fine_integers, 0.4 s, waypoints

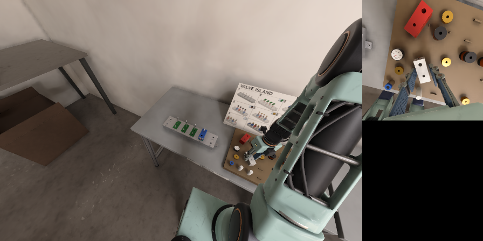R 406 -86 35, 0 0 -100, 46 -89 0, 41. Base. Head 24 50. Camera -9 166 694, 59 26 -77, 40 -92 0
40640,-8589,3508,-30498,-7422,28,4120,0,0,0,4130,8742

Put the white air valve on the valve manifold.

40609,-8518,3129,-30508,-7420,-19,2120,-14,-20,0,4139,8742
